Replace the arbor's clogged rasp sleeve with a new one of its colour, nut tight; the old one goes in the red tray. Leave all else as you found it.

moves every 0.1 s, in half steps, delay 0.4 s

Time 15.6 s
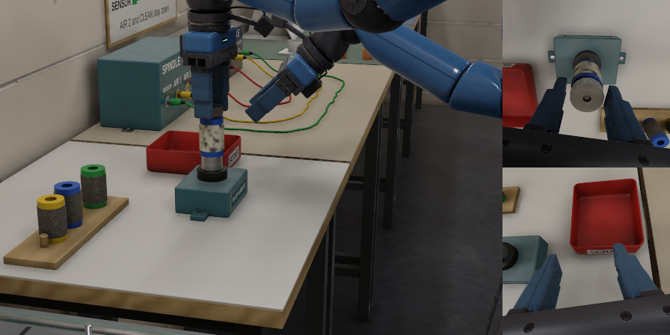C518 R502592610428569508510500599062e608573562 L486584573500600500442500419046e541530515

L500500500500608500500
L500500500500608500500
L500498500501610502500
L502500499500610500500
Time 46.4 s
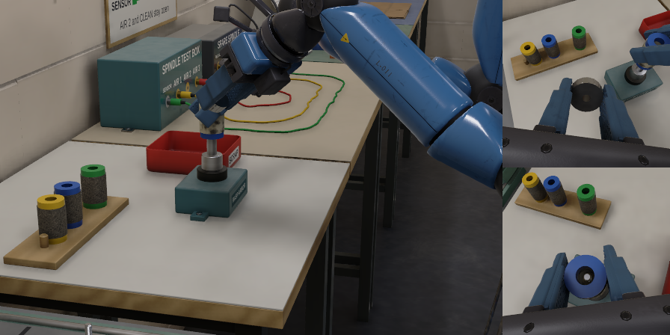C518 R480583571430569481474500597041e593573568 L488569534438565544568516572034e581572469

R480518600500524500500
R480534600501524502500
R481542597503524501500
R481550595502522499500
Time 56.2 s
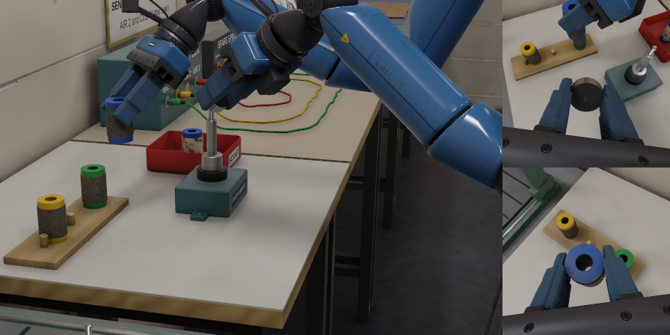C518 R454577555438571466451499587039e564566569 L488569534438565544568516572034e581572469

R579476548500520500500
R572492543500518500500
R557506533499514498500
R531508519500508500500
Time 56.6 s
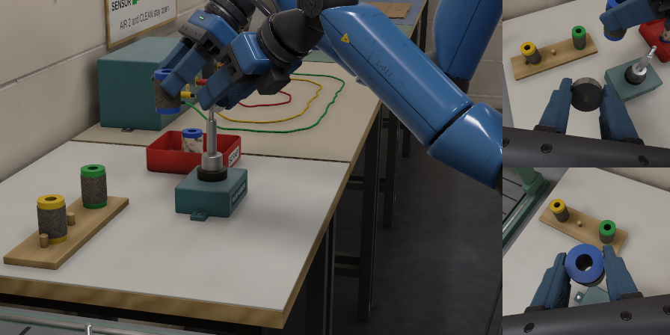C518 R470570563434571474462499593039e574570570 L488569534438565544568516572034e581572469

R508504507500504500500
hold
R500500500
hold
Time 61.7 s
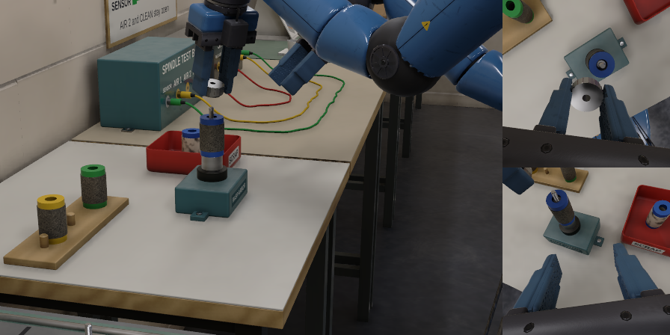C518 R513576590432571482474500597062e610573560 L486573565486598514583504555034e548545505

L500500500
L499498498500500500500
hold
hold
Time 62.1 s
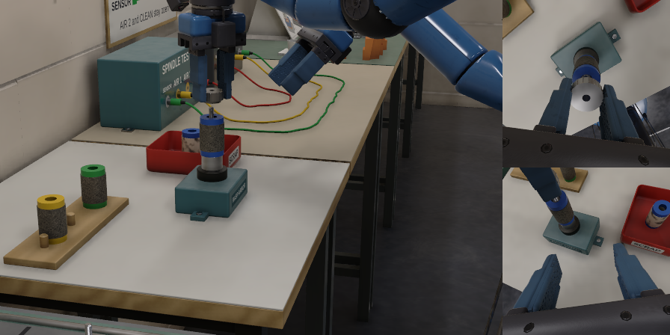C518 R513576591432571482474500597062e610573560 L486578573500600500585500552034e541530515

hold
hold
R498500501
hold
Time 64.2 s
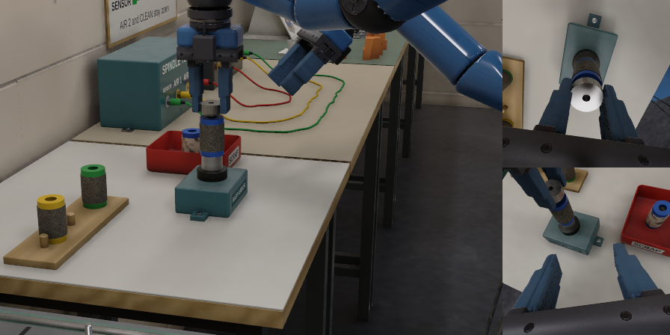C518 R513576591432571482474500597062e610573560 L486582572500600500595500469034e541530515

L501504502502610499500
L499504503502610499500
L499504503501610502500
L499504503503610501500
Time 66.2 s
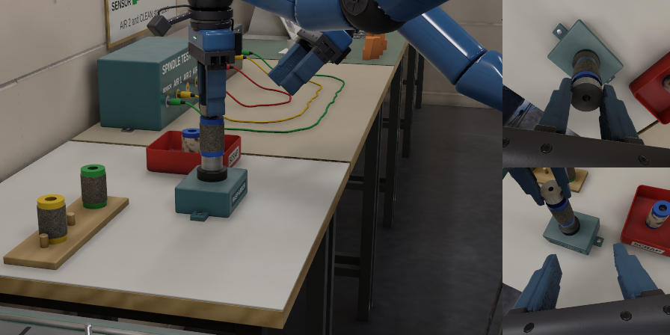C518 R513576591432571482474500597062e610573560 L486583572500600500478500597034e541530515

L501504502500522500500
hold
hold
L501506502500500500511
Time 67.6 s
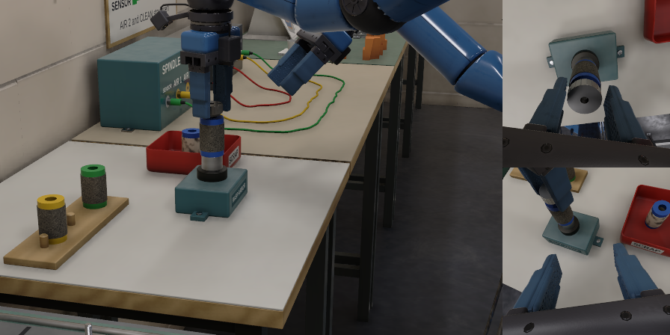C518 R513576591432571482474500597062e610573560 L486583573500600500553500585045e541530515

L500498500500392500500
L500498500500390500500
L500498500500390500500
L500500500500392500500
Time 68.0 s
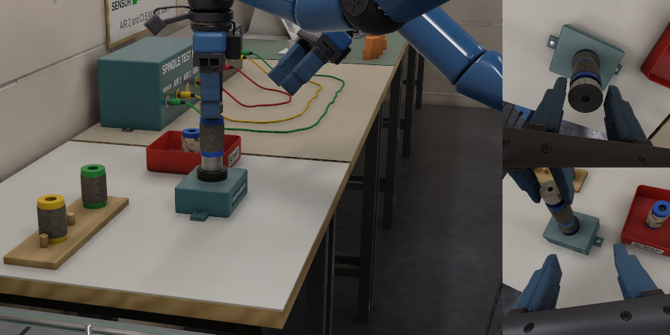C518 R513576591432571482474500597062e610573560 L486583573500600500493500600045e541530515

L500500500500390500500
L500498500499390498500
L502498499499392498500
L499498498500390500500
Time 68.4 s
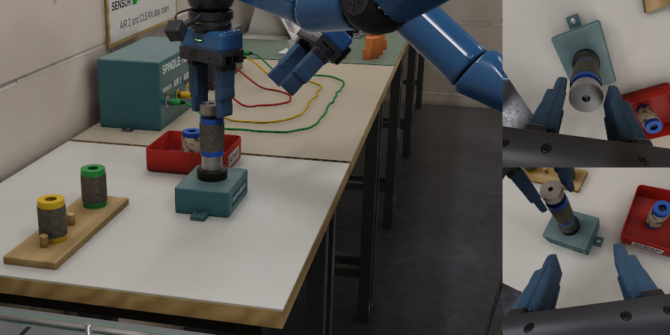C518 R513576591432571482474500597062e610573560 L486583573500600500416500554045e541530515

L500500500500390500500
L500498500500392500500
L500498500500392500500
L500500500500390500500
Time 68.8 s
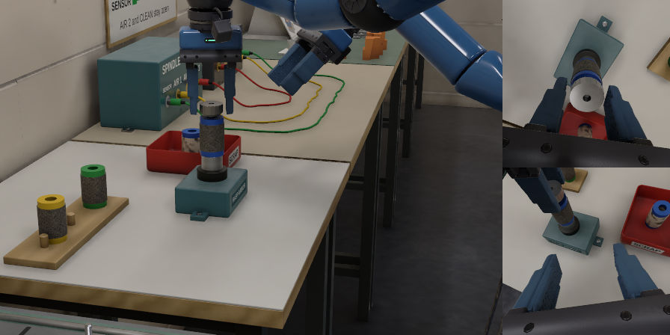C518 R513576591432571482474500597062e610573560 L486583573500600500401500484045e541529515

L500500500500390500500
L500498500500390500500
L500498500500392500500
L500498500500392500500
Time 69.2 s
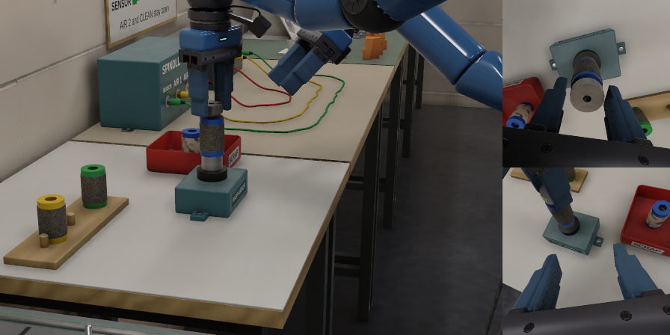C518 R513576591432571482474500597062e610573560 L486583573500600500446500416045e541529515

L500500500500392500500
L500500500500390500500
L500498500500390500500
L502498499500416500500
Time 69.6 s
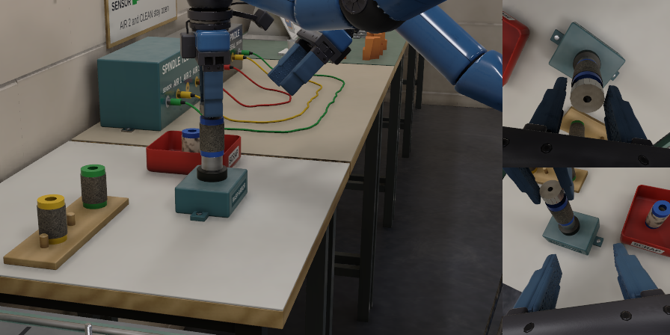C518 R513576591432571482474500597062e610573560 L486583573500600500526500403045e541529515

L502500499500460500500
L500500500500490500500
hold
L500500500500500500478
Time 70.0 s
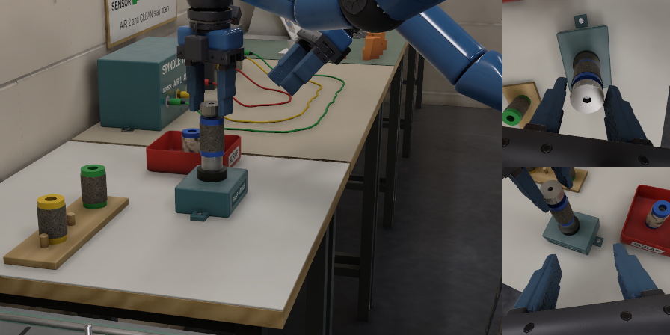C518 R513576591432571482474500597062e610573560 L486583573500600500589500454045e541529515

hold
hold
hold
hold
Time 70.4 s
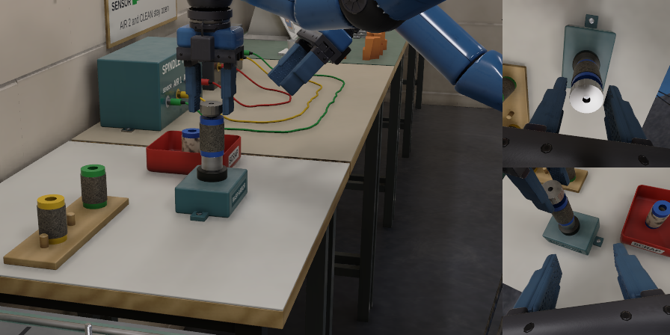C518 R513576591432571482474500597062e610573560 L486583573500600500596500471045e541529515

hold
L500498500500526500500
L500498500500570500500
L500498500501598502500
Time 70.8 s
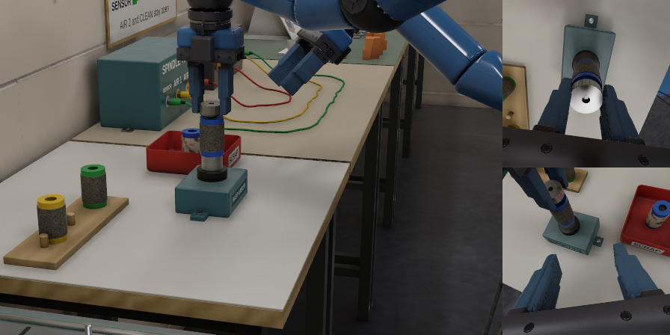C518 R513576591432571482474500597062e610573560 L486583573500600500596500471035e541529515

L500498500501608502500
L498498501500610500500
L498498501502610499500
L498498501503610501500
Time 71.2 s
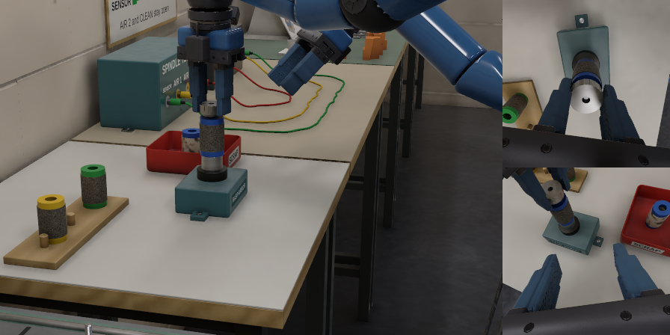C518 R513576591432571482474500597062e610573560 L486583573500600500580500440035e541529515

L498498501501608502500
L498498501502608499500
L499498503502610499500
L499498503503610501500
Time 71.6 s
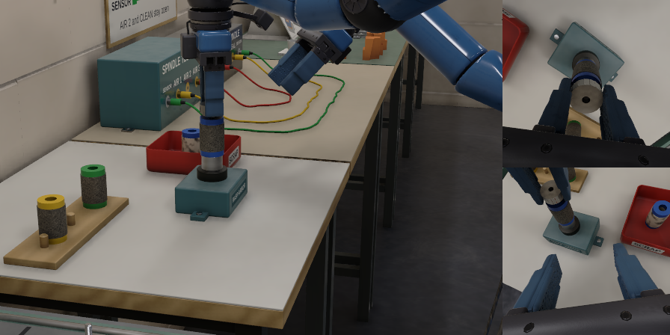C518 R513576591432571482474500597062e610573560 L486583572500600500509500400035e541529515

L499498503503610501500
L499498503502610499500
L499498503502610499500
L499498503502610499500
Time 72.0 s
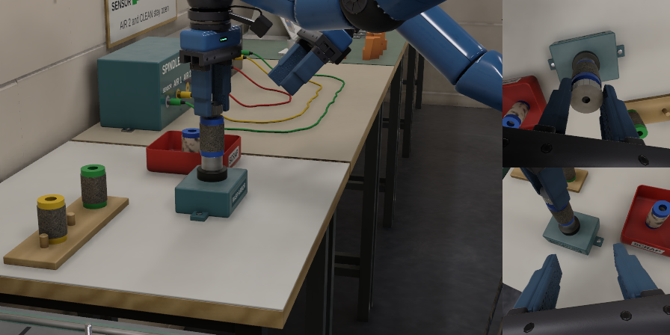C518 R513576591432571482474500597062e610573560 L486583572501600500433500426035e541529515

L500498504502608499500
L500498504502608499500
L500498504502610499500
L502498504502610499500
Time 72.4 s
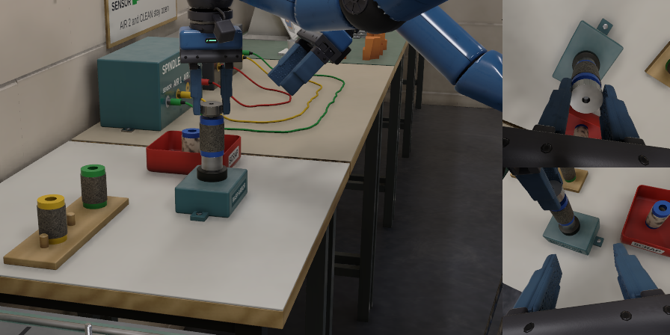C518 R513576591432571482474500597062e610573560 L486583572500600500400500500035e541530515

L502498504502610499500
L502498504502610499500
L502500504502610499500
L501500502502610499500
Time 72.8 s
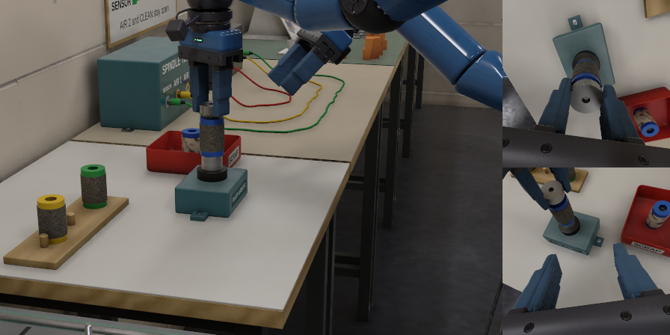C518 R513576591432571482474500597062e610573560 L486583572500600500433500574035e541530515

L503500501500610500500
L503500501500584500510
L503498501502540499500
hold
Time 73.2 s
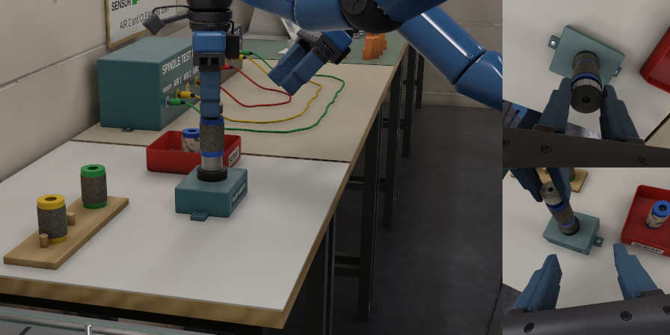C518 R513576591432571482474500597062e610573560 L485583572500600500510500599035e541530515

hold
hold
hold
hold
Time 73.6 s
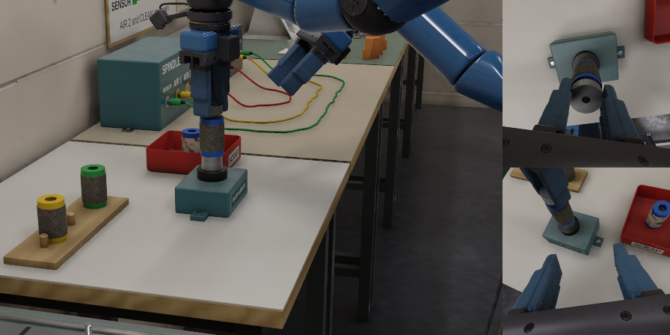C518 R513576591432571482474500597062e610573560 L485583573500600500556500583035e541530515

hold
L500500500499454498500
L500500500499408498500
L500500500498392501500
L500500500498390501500
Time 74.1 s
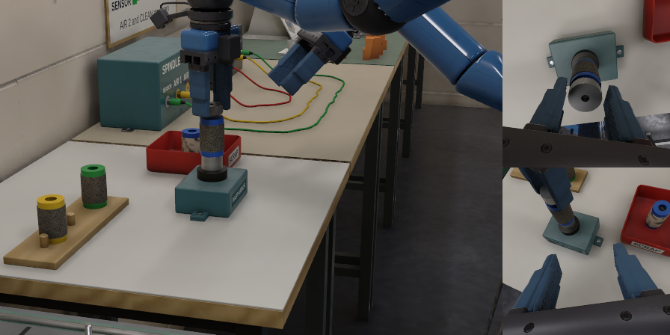C518 R513576591432571482474500597062e610573560 L486583573500600501556499583045e541530515

L500498500500390500500
L500498500500390500500
L502500499500392500500
L500500500500392500500
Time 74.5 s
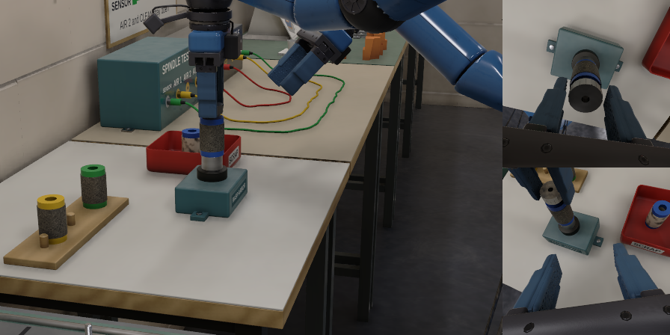C518 R513576591432571482474500597062e610573560 L486583573500600500504500600045e541529515

L500500500500390500500
L500498500500390500500
L502498499500392500500
L500500500499392498500
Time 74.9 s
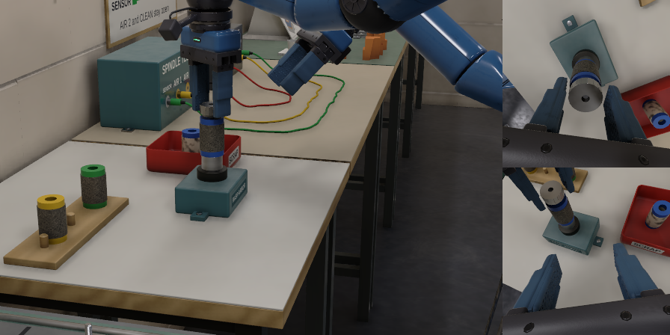C518 R513576591432571482474500597062e610573560 L486583573500600500422500562045e541530515

L500500500499390498500
L500498500500390500500
L502500499500392500500
L500500500500392500500
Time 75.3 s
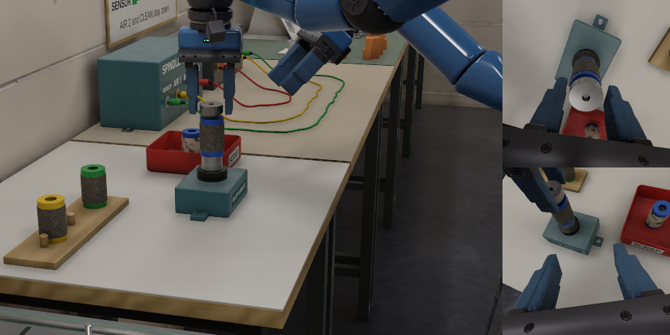C518 R513576591432571482474500597062e610573560 L486583573500600500400500494045e541530515

L500498500500390500500
L500498500500390500500
L500500500500390500500
L500500500500390500500
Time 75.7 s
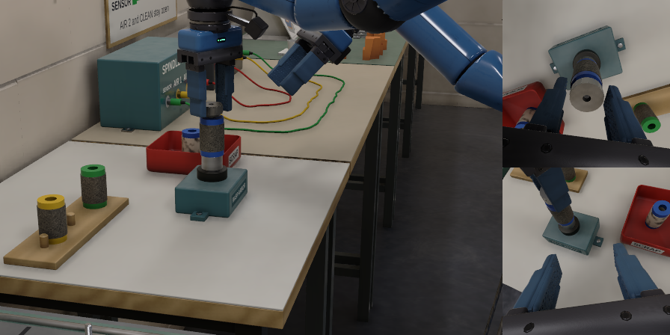C518 R513576591432571482474500597062e610573560 L486583573500600500437500422045e541530515

L500500500500392500500
L502500499500392500500
L502498499500392500500
L500498500500398500500
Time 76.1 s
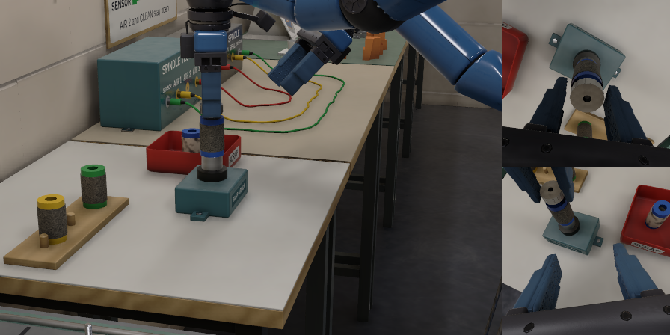C518 R513576591432571482474500597062e610573560 L486583573500600500516500401045e541529515

L500500500500436500500
L500500500500478500500
hold
L500498500500502500478
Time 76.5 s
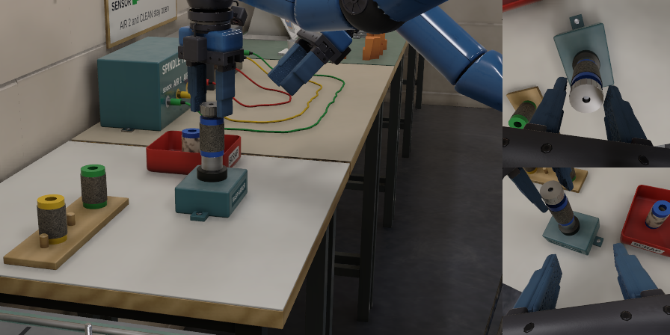C518 R513576591432571482474500597062e610573560 L486583573500600500583500445045e541530515

hold
L500500500500500500500
hold
hold
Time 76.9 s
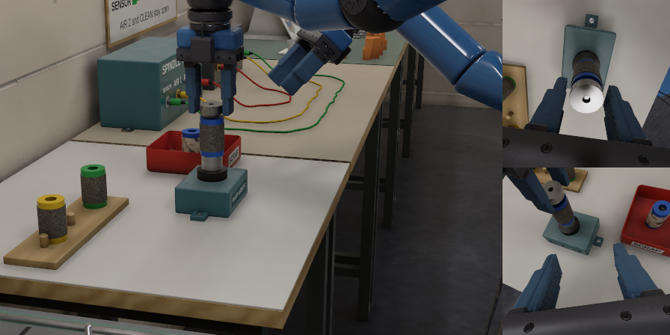C518 R513576591432571482474500597062e610573560 L486583573500600500596500471045e541529515

hold
L500498500500508500500
L500498500500546500500
L500500500501588502500
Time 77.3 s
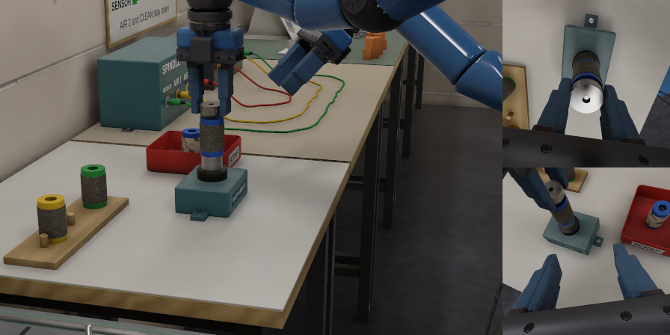C518 R513576591432571482474500597062e610573560 L486583573500600500596500471035e541529515

L500500500501606502500
L500500500500608500500
L498500501500608500500
L498500501502610499500
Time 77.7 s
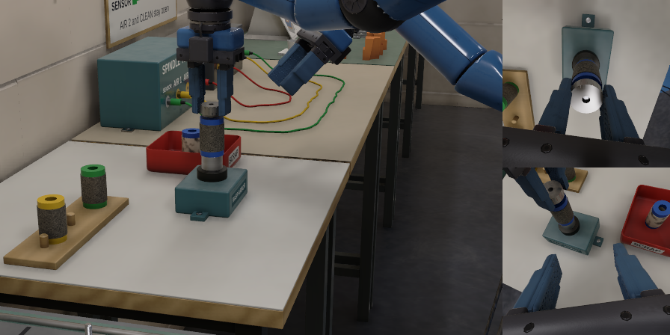C518 R513576591432571482474500597062e610573560 L486583573500600500586500449035e541530515

L498500501502610499500
L498500501501610502500
L498500501501610502500
L499500503502608499500
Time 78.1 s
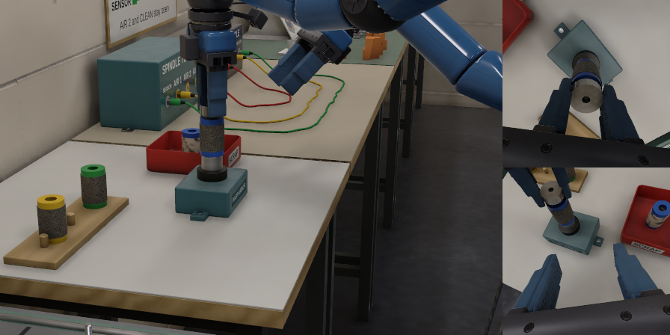C518 R513576591432571482474500597062e610573560 L486583573500600500530500405035e541529515

L499500503502608499500
L499500503502610499500
L499500503502610499500
L499500503502610499500
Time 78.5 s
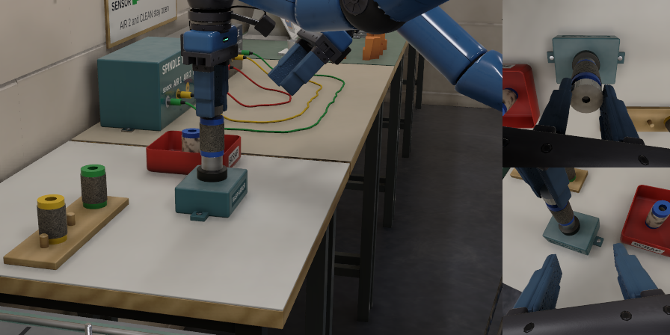C518 R513576591432571482474500597062e610573560 L486583572500600500449500414035e541530515

L499500503502610499500
L499500503502608499500
L500500504502608499500
L502500504502610499500
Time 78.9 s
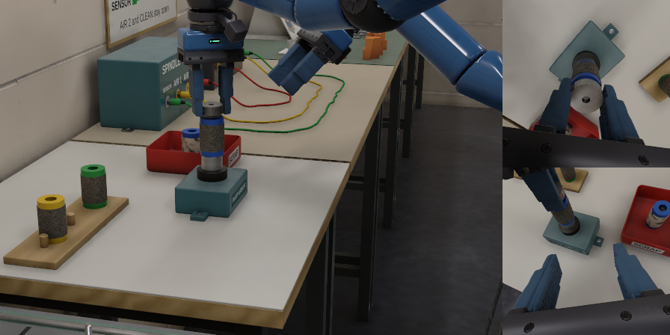C518 R513576591432571482474500597062e610573560 L486583572500600500402500479035e541529515

L502500504502610499500
L501500502502610499500
L501500502500610500500
L501500502500610500500
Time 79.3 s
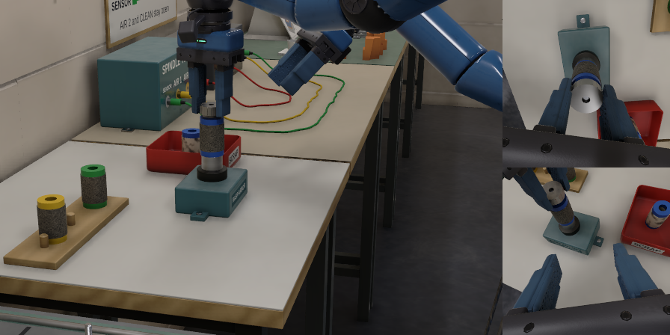C518 R513576591432571482474500597062e610573560 L486583572500600500425500566035e541530515

L501500502500610500500
L501500502500602500510
L501500502500562500500
L501500502500522500500
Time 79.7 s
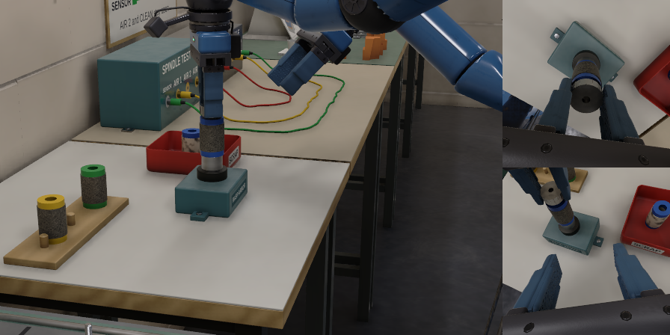C518 R513576591432571482474500597062e610573560 L486583572500600500500500600035e541530515

hold
hold
hold
hold
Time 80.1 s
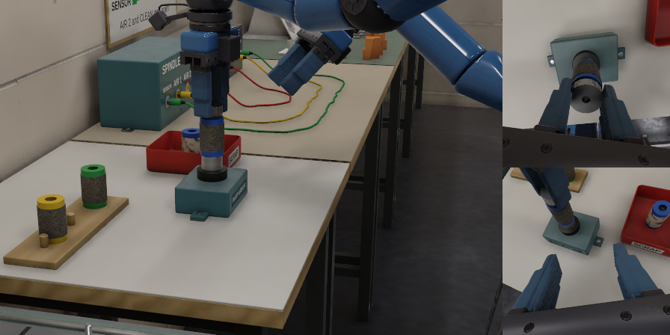C518 R513576591432571482474500597062e610573560 L486583573500600500555500583035e541529515

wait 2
L502498499500454500500
L502498499500408500500
L500500500500392500500
L500500500500390500500
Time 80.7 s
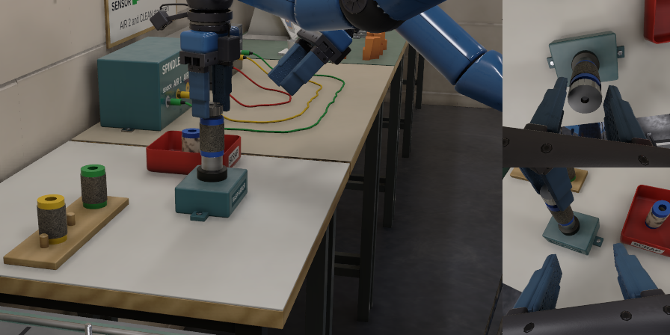C518 R513576591432571482474500597062e610573560 L486583573500600500556500583045e541529515

L500500500500390500500
L500500500500392500500
L500498500500392500500
L500498500500390500500
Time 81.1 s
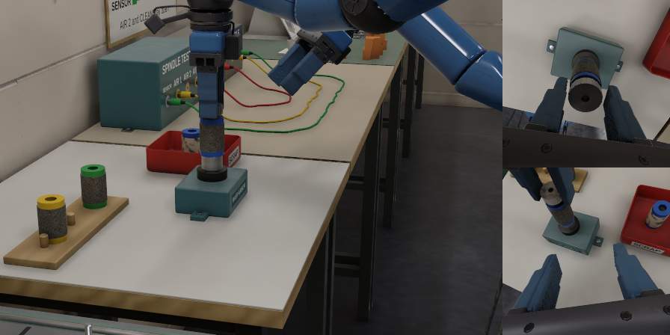C518 R513576591432571482474500597062e610573560 L486583573500600500504500600045e541530515

L500500500500390500500
L500500500500390500500
L502500499500392500500
L502498499499392498500
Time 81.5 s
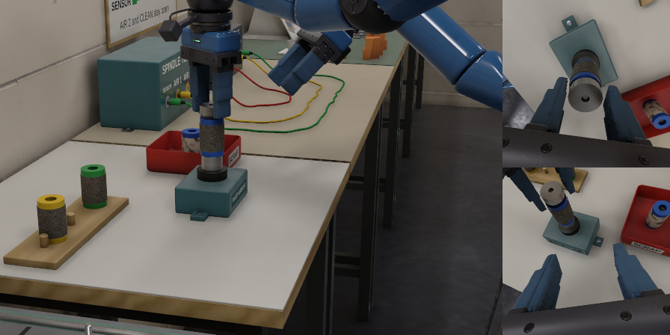C518 R513576591432571482474500597062e610573560 L486583573500600500429500570045e541530515

L500498500499390498500
L500498500500390500500
L500500500500392500500
L500500500500390500500
